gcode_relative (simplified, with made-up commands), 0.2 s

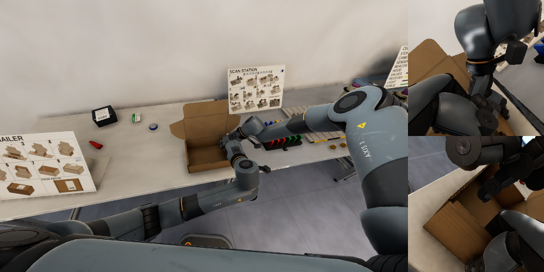R 573 -102 29, 20 -3 -98, -24 97 -8, 3, tips 17 32 123, 24 52 125, 6 52 123, -13 52 120. L 498 -106 117, 38 7 -92, -90 -18 -39, 0, tips 46 -44 78, 23 -45 123, 6 -44 75, -13 -40 67. Base. Head 4 50. Camera 126 5 665, 65 4 -76, 6 -100 0

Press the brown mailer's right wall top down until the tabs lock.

T1 G91 G1 X0.0 Y0.0 Z0.0 A0.0 B0.0 C0.0 S0.0
T2 G91 G1 X1.1 Y-6.2 Z-8.6
